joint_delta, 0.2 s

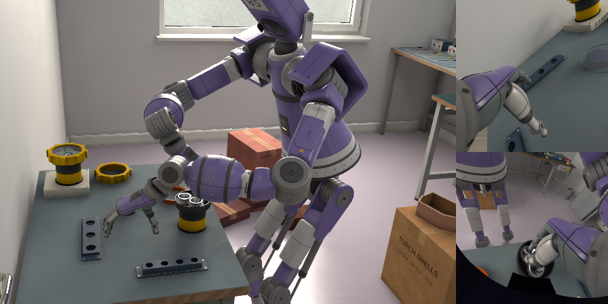R joints 87 5 -74 76 95 -96 -60, 380 69 127, -8 -28 -96, -71 69 -14, 5, tips 15 32 125, 16 61 126, 6 44 74, -10 40 66. L joints 67 37 -54 87 47 -54 19, 588 141 62, 1 -6 -100, -92 38 -3, 96, tips 15 15 121, 21 -108 123, 4 -109 124, -13 -109 120. Torso joints 465. Base. Camera 880 1245 794, -42 -82 -40, -90 43 6

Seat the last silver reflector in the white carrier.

R492499495493492506491499t500500500i500500500m500500500r500500500 Lt500500500i500500500m500500499r500500500
